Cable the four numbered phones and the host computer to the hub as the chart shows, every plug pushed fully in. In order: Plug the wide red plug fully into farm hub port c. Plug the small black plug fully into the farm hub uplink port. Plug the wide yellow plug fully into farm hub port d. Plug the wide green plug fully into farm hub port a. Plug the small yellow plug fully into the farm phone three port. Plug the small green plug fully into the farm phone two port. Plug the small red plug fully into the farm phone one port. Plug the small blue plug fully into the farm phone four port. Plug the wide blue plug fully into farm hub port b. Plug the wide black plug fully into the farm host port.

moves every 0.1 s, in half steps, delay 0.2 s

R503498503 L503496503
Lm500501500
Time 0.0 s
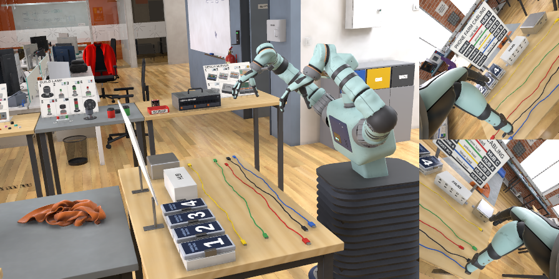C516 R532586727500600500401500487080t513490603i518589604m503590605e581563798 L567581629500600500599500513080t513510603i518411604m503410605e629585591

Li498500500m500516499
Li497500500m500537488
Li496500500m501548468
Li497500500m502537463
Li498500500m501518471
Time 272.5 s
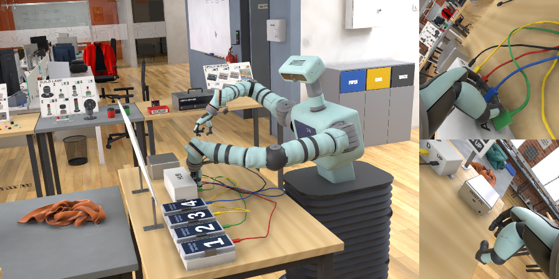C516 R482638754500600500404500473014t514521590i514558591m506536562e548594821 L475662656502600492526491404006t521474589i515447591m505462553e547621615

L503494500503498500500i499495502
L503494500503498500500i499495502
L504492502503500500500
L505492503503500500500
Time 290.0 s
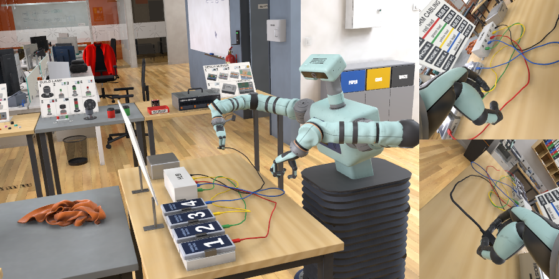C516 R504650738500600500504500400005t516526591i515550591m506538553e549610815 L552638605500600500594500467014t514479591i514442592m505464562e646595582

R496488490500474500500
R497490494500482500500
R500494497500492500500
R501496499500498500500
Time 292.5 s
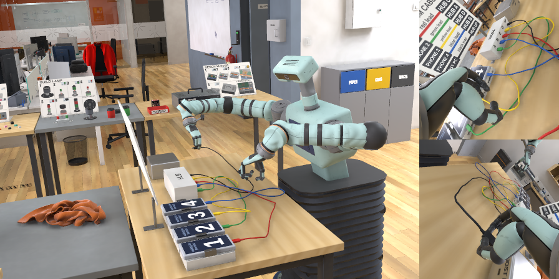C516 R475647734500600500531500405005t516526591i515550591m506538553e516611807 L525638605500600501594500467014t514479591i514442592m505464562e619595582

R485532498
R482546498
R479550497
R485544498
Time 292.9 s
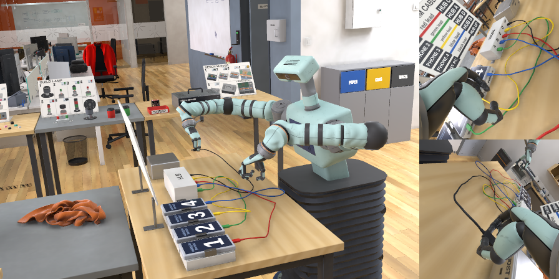C516 R473650734501600500531500405005t516526591i515550591m506538553e515613806 L525638605500600501594500467014t514479591i514442592m505464562e618595582

R490532498500502503500
R497516500
hold
hold
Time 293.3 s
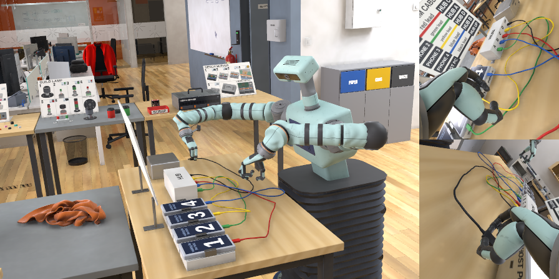C516 R469660733500600500530500405005t516526591i515550591m506538553e514619803 L525638605500600501594500467014t514479591i514442592m505464562e619595582

R493496498500498500500
R485498495500494500500
R475500493500492500500t500517491
R468500491500492500500
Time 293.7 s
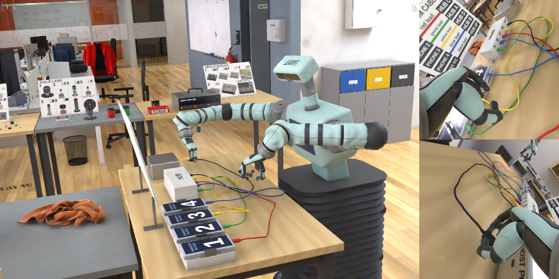C516 R468661733500600500531500405005t516526591i515550591m506538553e513619802 L525638605500600501594500467014t514479591i514442592m505464562e619595582

R471500491
R478498493501498501500
R485496498501498501500
R490496498
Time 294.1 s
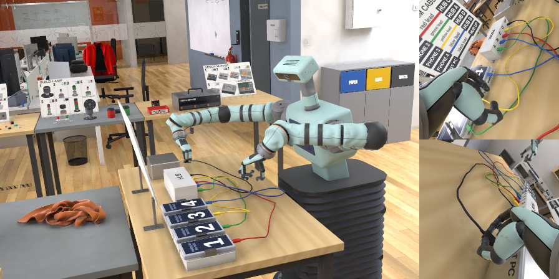C516 R462662731501600500535500406005t515526591i515550592m506538553e510621794 L525638605500600501594500467014t514479591i514442592m505464562e619595582

R496496498
hold
hold
hold
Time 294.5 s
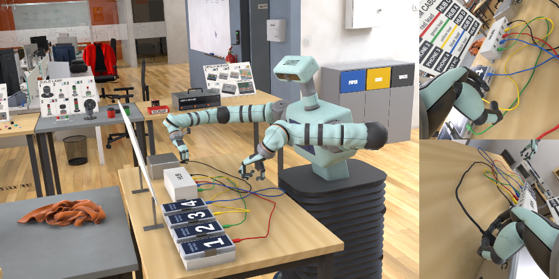C516 R459662730500600500536500407005t515526591i515550592m506538553e508620790 L525638605500600501594500467014t514479591i514442592m505464562e619595582

R500498503500504500500
R499498501499508499500
R499498501499508499500
R499498501500506500500
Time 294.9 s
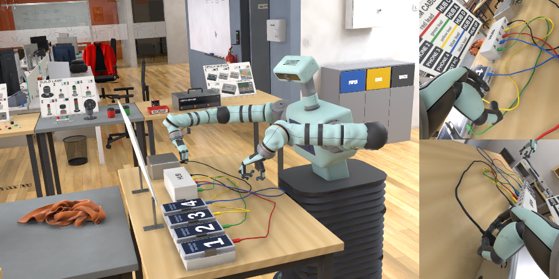C516 R459662730500600500534500406005t515526591i515550592m506538553e508620791 L525638605500600501594500467014t514479591i514442592m505464562e619595582

R499498501
R497498500
R497496500
R497496500
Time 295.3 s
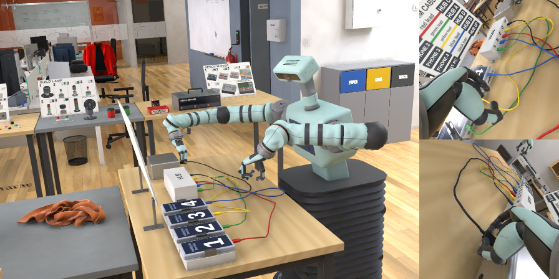C516 R458662730501600500531500405005t515526591i515550592m506538553e508621791 L525638605500600501594500467014t514479591i514442592m505464562e619595582

R497498500
R496498501
R494496500
R494498500
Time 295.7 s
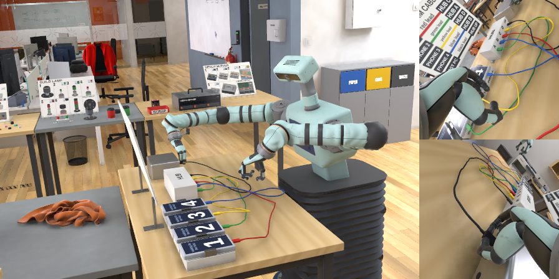C516 R457662729501600500531500405005t515526591i515550592m506538553e508621789 L525638605500600501594500467014t514479591i514442592m505464562e619595582

hold
hold
R494498503497502500500t501518490i504482488
Rt501519489i504482487
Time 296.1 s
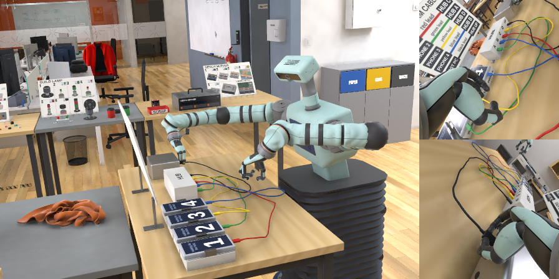C516 R456662729501600500531500405005t515526591i515550592m506538553e508621788 L525638605500600501594501467014t514479591i514442592m505464562e618595582

R493498501497500500500i504481487
R492498500
R490498501499500499500
R490498501
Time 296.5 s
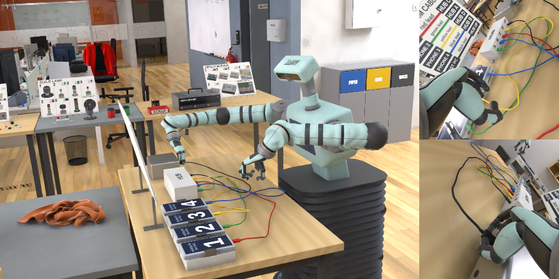C516 R455662729501600498531498405005t516526591i516550592m506538553e507621787 L525638605500600501594501467014t514479591i514442592m505464562e618595582

hold
hold
R496496501
hold
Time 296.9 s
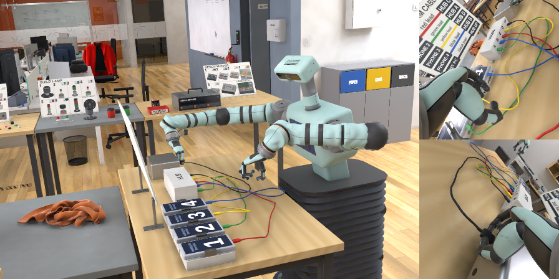C516 R454662729502600498531498405005t516526591i516550592m506538553e507622786 L525638605500600501594501467014t514479591i514442592m505464562e618596582

Rt499515492i502485490
R499496501t500505498i501494497
R500494503t500499500i500501500
R503494503t500498500
Rt499498500i499502500
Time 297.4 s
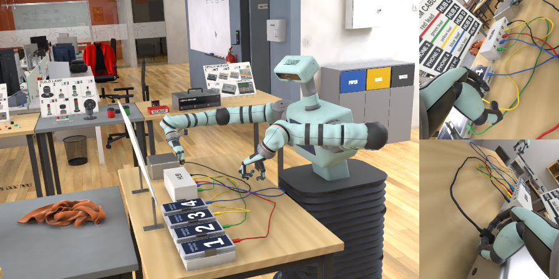C516 R454662729501600498531498405005t516526591i516550592m506538553e507621786 L525638605500600501594500467014t514479591i514442592m505464562e618596582

Rt499497500i499502500
R505496503i500503500
R508498503500502500500e503510503
R514500504
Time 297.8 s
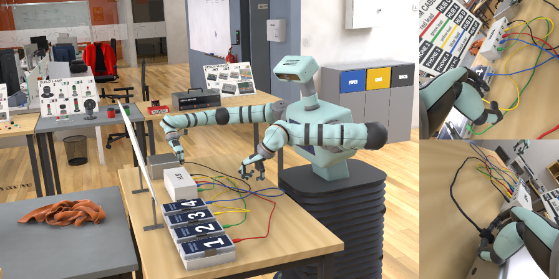C516 R454662729501600498531498405009t516523591i515553592m506538553e507621787 L525638605500600501594500467014t514479591i514442592m505464562e619595582

R518500505501504501500t499501500i499501500m500499504
R519498507501506501500i499501499m500498506
R518500505501504501500m500498506
R514498504m500500506
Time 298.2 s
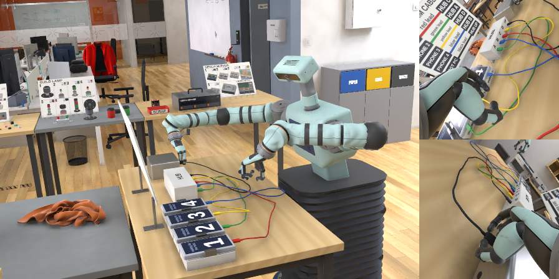C516 R457662729501600499528499404011t515522591i515555592m506538554e508622790 L525638605500600501594500467014t514479591i514442592m505464562e619595582

R508498503
hold
hold
Rt500503499i500497500m499500501
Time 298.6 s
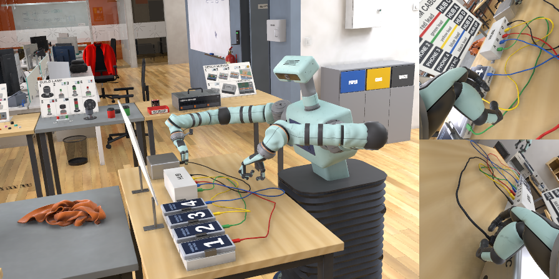C516 R459663730500600499527499404010t515523591i515555591m506537561e510622794 L525638605500600501594500467014t514479591i514442592m505464562e619595582

Rt500505499i500495500
R503496500
Rt500503500i500495500
Ri501495500
Rt500501500i501495500
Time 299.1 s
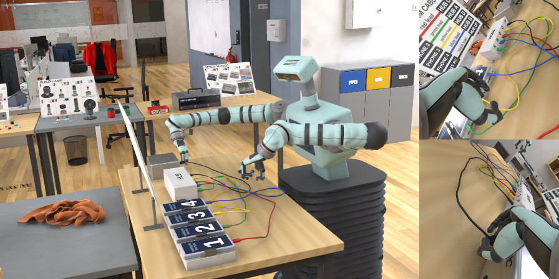C516 R459663730500600499527499404004t515527590i515552592m505537562e510623794 L525638605500600501594500467014t514479591i514442592m505464562e619595582

Rt500502500i501495500
Rt500503500i500495500
Rt500504500i500496499
Rt500504500i501495499
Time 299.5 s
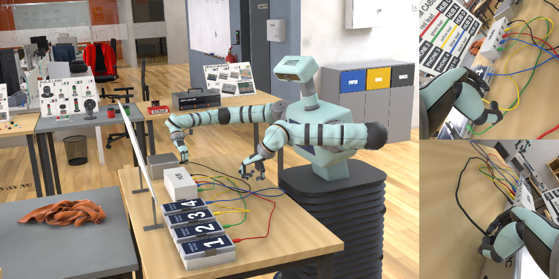C516 R459663730500600499527499404000t515529590i516547592m505537562e509623794 L525638605500600501594500467014t514479591i514442592m505464562e619595582

Rt500502498i501497498
Rt500505497i501494496m500500498
Rt501508495i501491494m501500497
hold
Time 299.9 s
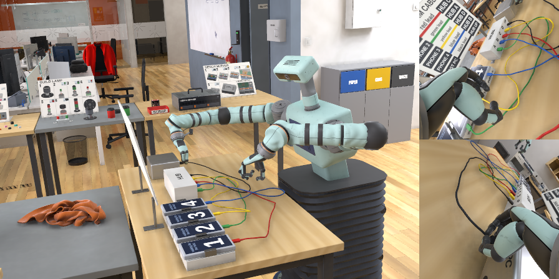C516 R459663730500600499527499404000t515530591i516544593m505537562e509622794 L525638605500600501594500467014t514479591i514442592m505464562e619595582

Rm500500497
Rm500500497
hold
Rm500500497
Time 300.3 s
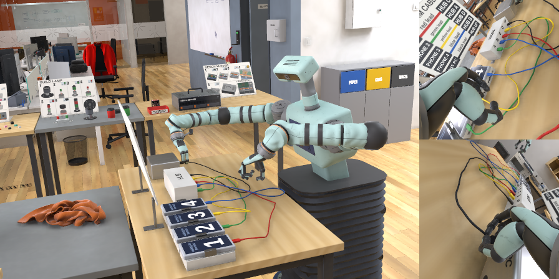C516 R459663730500600499527499404000t515531590i517543592m506537559e509622794 L525638605500600501594500467014t514479591i514442592m505464562e619595582

R503496500
R501496499m500500498
R499496499m500500498
R496498498m500500498
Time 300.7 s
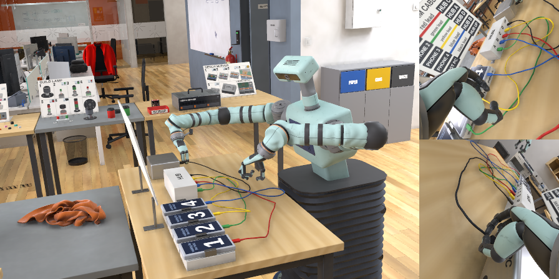C516 R459663730500600499527499404000t515531590i518543592m505537556e509622794 L525638605500600501594500467014t514479591i514442592m505464562e619595582

R494498500m500501498
R492498500
R490498498
R490498498
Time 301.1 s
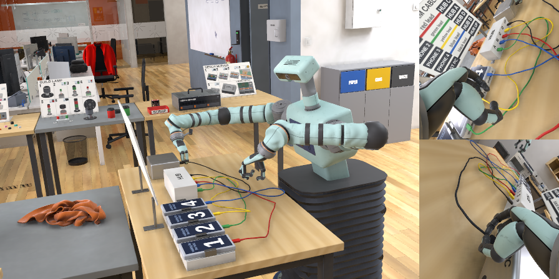C516 R459663730500600499527499404000t516531590i518543592m505537553e509623793 L525637605500600501594501467014t514479591i514442592m505464562e619595582

R489498497
R489498497
R489498497
hold
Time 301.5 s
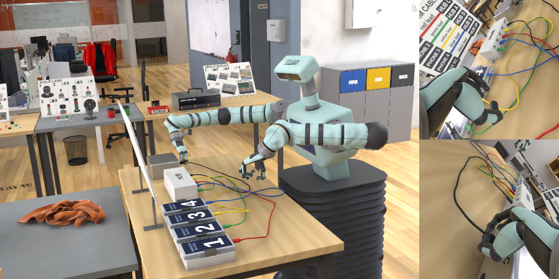C516 R458663730500600499527499404000t518531590i518543591m505538553e509623791 L525637605500600500594501467014t514479591i514442592m505464562e618596582

hold
hold
hold
R499496501t498507497i500493496m500500501
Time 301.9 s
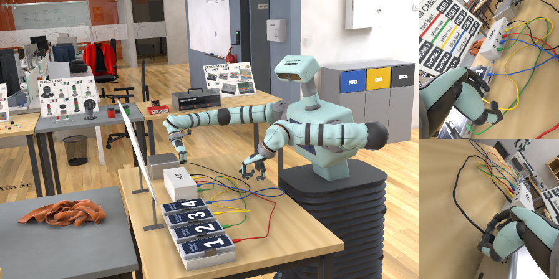C516 R457663729500600499527499404000t518531590i518543591m505538553e508623790 L525637605500600501594501467014t514479591i514442592m505464562e618596582

R504496502t497503499i499498498m500499504
Rt497498500i499506500m500498507
R501496501t498496500i499509500m500499505
Rt498495500i499509500
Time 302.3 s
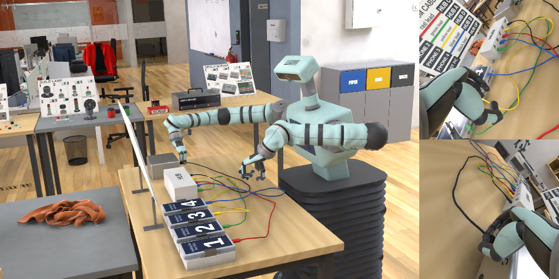C516 R457663729500600499527499404000t517531590i516544592m505537555e509623791 L525638605500600501594500467014t514479591i514442592m505464562e618596582

R503494503t497495501i498507501m500500504
R504490502i499503500
R504482502i500499500m500500503
R510470505
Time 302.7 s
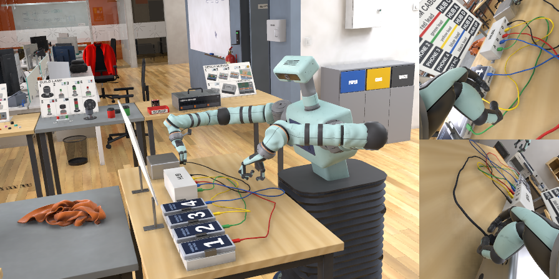C516 R457662729500600499527499404005t515526590i515553592m505536560e509623792 L525638605500600501594500467014t514479591i514442592m505464562e618595582

R515466505t500501500
R511476503t501501500
hold
Rt501501500
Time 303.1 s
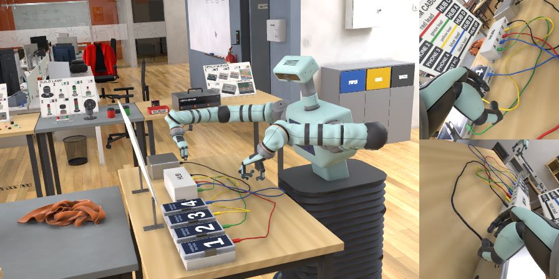C516 R459657730500600499527499404006t514525591i515552592m505536562e509620793 L525638605500600501594500467014t514479591i514442592m505464562e619595582

R503498500
hold
R504494502
R511478503
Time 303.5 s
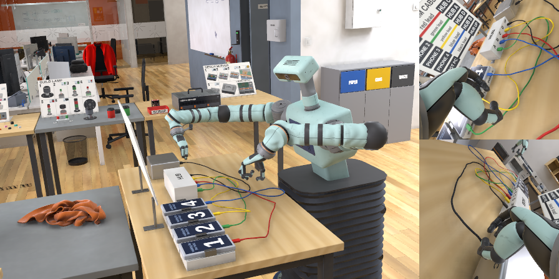C516 R459657730500600499527499404005t515526591i515552592m505536562e509620794 L525638605500600501594500467014t514479591i514442592m505464562e619595582

R521460508500502500500
R539446516500506500500
R555442523500510500500t500497500i500503500
R549456534501520499500t499492500i499509500
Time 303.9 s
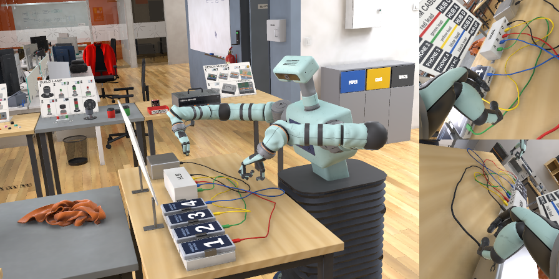C516 R462651731500600499526500403005t515527591i515552592m505536562e510618796 L525638605500600501594500467014t514479591i514442592m505464562e619595582

R533470540500532497500t498487501i498513500
R522480539499536499500
R518484538499536499500
R516484536500536500500t500497499
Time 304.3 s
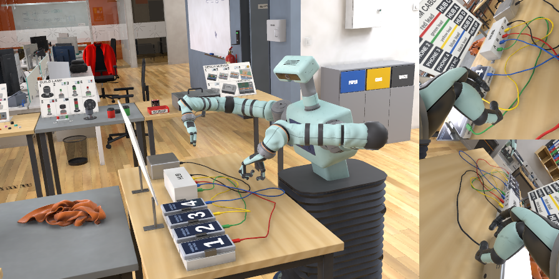C516 R471643738500600500508500400018t514518591i514562592m505536562e517612809 L525638605500600501594500467014t514479591i514442592m505464562e619595582

R516484536501536499500
R515486532500532500500e536472532
R514488528500526500500
R512490522500520500500
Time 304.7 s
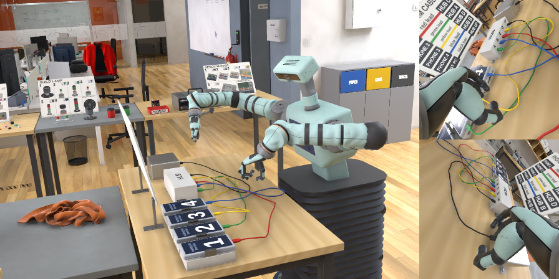C516 R474640746500600501480500402025t513513591i513565592m505536562e526607820 L525638605500600501594500467014t514479591i514442592m505464562e619595582

R506494516499514499500
R501494507499508499500
R501496501
hold
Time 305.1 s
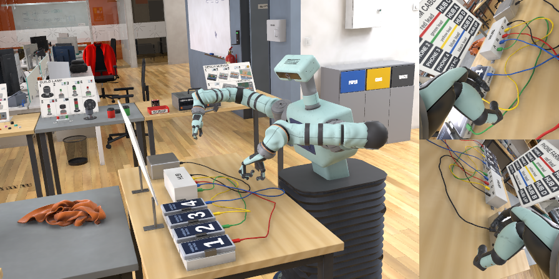C516 R476639750500600500467500406025t513513591i513565592m505536562e532603824 L525638605500600501594500467014t514479591i514442592m505464562e618595582

hold
hold
hold
hold
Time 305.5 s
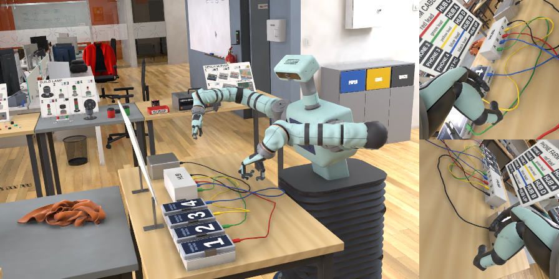C516 R476638750500600500466500406025t513513591i513565592m505536562e533602824 L525638605500600501594500467014t514479591i514442592m505464562e618595582

hold
hold
hold
hold
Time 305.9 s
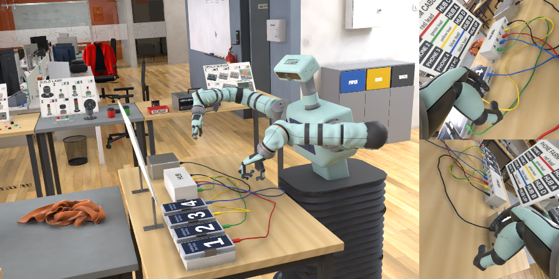C516 R476639750500600500466500406025t513513591i513565592m505536562e533602824 L525638605500600501594500467014t514479591i514442592m505464562e618595582

done
